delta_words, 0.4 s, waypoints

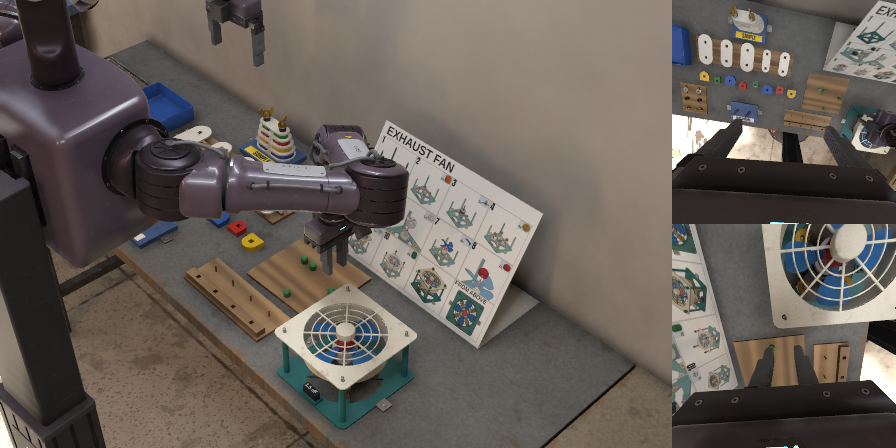R -14 1299 1392, 0 100 0, -74 0 -67, 26. L -201 986 1674, 0 100 0, 73 0 -68, 110. Base. Camera 1452, -1 65 76, 100 1 0

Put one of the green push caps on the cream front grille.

R left 9 down 67 away 59 tipaway 0 L left 1 up 1 near 1 B500500500
